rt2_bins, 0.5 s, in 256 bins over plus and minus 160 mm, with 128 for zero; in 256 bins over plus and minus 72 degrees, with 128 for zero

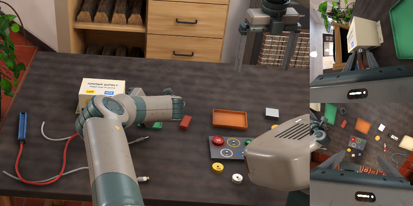R 700 -174 313, 0 0 -100, 0 -100 0, 128. L 884 241 58, 63 67 -40, -8 -46 -88, 36. Camera -367 334 1015, 79 -16 -60, -16 -99 5

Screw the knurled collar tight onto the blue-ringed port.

0 128 128 128 128 128 128 0 101 101 150 117 129 128 165
